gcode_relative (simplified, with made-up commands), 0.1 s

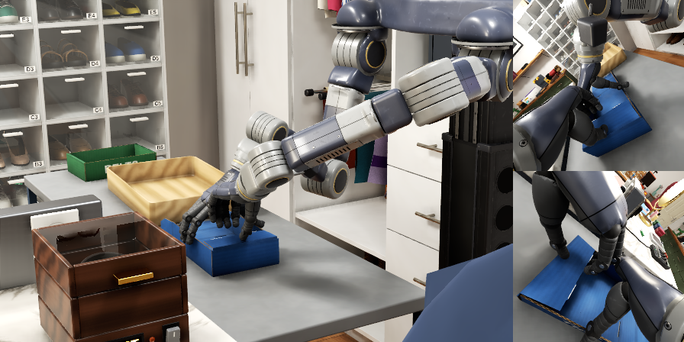R 518 -48 896, -1 0 -100, 100 0 -1, 96, tips 13 -37 105, 21 127 108, 4 129 109, -13 126 109, -29 120 89. L 522 25 938, -1 -29 -96, 1 96 -29, 32, tips 15 -26 123, 21 -72 125, 4 -74 125, -13 -74 122, -27 -76 109. Base. Camera 1221 1448 1466, -45 -86 -25, -88 47 -2

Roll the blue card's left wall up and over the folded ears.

T2 G91 G1 X-0.2 Y-1.8 Z-0.1 A-3.9 B0.0 C0.0 S32.2
T2 M100 (thumb) -0.7 9.5 1.4
T2 M100 (index) 0.0 -4.4 0.0
T2 M100 (middle) 0.0 -1.4 -0.2
